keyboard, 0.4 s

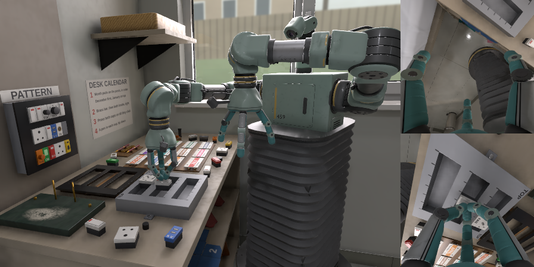R -124 315 743, 0 100 0, -96 0 27, 0, tips 0 -7 147, 6 4 148, -6 4 148. L 115 200 678, 0 100 0, -70 0 71, 142, tips 0 82 147, 71 -41 147, -71 -41 147. Base. Camera 398, -1 24 97, 100 3 0

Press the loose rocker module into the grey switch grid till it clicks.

R> d1 f23 w1
